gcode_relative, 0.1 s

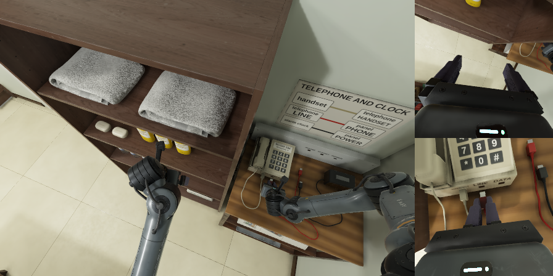R 306 -430 820, 42 -48 -77, -75 -66 0, 15. L 458 -19 1106, 15 -23 -96, -65 -76 8, 94. Base. Camera 218 -31 1773, 43 -23 -88, -47 -88 0

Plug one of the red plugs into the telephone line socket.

T1 G91 G1 X0.3 Y-0.9 Z0.2 A0.0 B0.0 C0.0 S0.0
